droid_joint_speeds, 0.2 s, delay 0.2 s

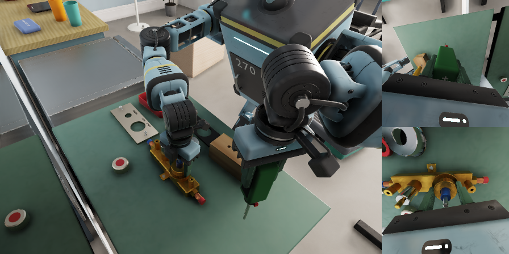R joints 112 -3 -97 72 -90 83 -116, 501 78 903, 0 0 -100, -18 98 0, 50. L joints 143 53 -100 93 109 -103 109, 499 327 1137, -1 0 -100, 93 -37 -1, 42. Torso joints 430. Base. Camera 767 456 1517, -45 -56 -69, -79 61 2

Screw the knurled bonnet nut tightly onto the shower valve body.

[0.04, 0.00, -0.08, -0.02, 0.10, -0.07, 1.69, 0.63, -0.01, 0.00, 0.00, 0.00, 0.00, 0.01, 0.00, 0.73, 0.003, 0.000, 0.000, 0.00]
